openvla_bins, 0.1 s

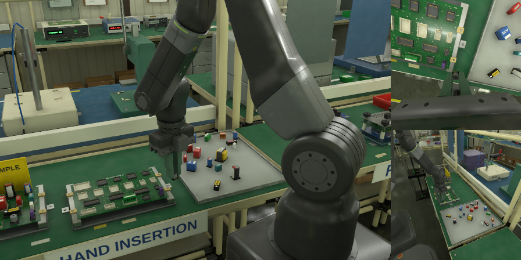R -56 108 960, 2 91 42, 75 -29 60, 13. Camera 588, -1 -91 -42

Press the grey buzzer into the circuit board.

115 133 126 128 139 133 0
